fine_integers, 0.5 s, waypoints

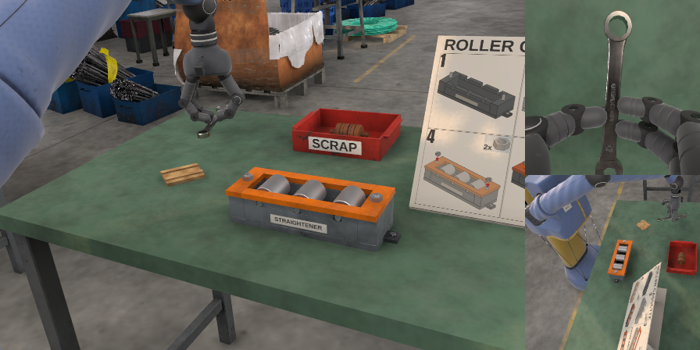R 822 225 906, 0 0 -100, -55 83 0, 10, tips 0 -18 159, 15 15 161, -15 15 161. Base. Camera 63 -713 1306, 63 65 -42, 69 -72 -8
82189,22484,90646,9031,-30073,-11,1006,0,-1795,15925,1517,1460,16060,-1517,1463,16082,0,0,0

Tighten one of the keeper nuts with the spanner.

79794,18339,94955,22668,-21726,21,0,0,-1139,15564,1517,932,15796,-1517,773,15785,2,3,3
